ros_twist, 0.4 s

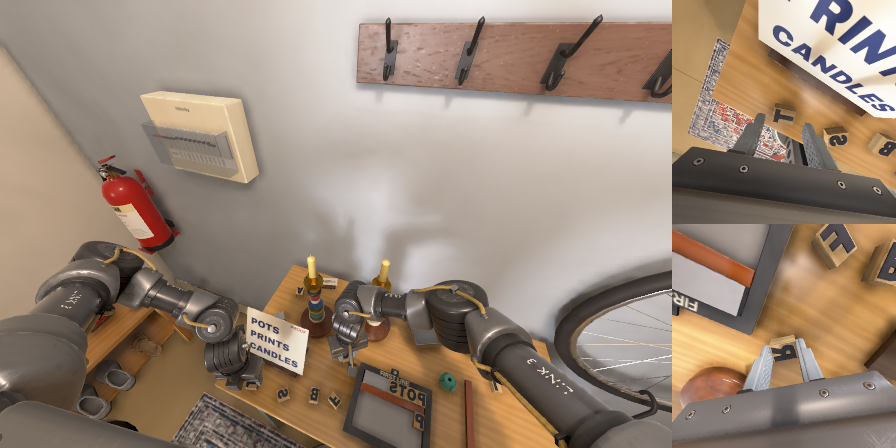R 421 38 25, 0 0 -100, -48 88 0, 33. L 290 303 54, 0 0 -100, 15 -99 1, 52. Base. Camera 133 17 822, 75 15 -65, 19 -98 0

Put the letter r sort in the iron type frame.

right_twist: {linear: {x: -0.004, y: -0.006, z: 0.045}, angular: {x: 0.00, y: 0.00, z: -0.06}}
right_gripper: {position: 0.000}
left_twist: {linear: {x: 0.000, y: 0.000, z: 0.000}, angular: {x: 0.00, y: 0.00, z: 0.00}}
left_gripper: {position: 0.052}
cmd_vel: {linear: {x: 0.000, y: 0.000}, angular: {z: 0.000}}
